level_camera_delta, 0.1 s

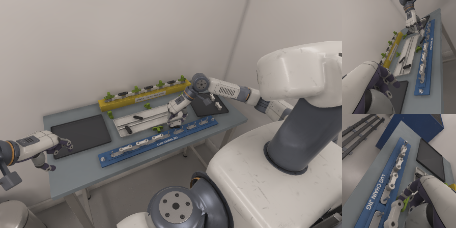R 73 635 652, 0 100 1, -91 1 -40, 36, tips 15 12 124, 14 80 125, 7 45 63, -10 43 56, -22 41 51. L -294 511 340, 13 97 22, -49 26 -83, 34, tips 15 -13 124, 15 -80 125, 7 -43 74, -10 -40 66, -22 -39 60. Base. Camera 712, 5 67 74, 100 -8 0

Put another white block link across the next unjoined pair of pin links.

R489506483500492500485t501509500i501491499m500499501r500500500l501499500 L500500500500500500501t499501500i500500500m500500500r500500500l500500500 B500500500
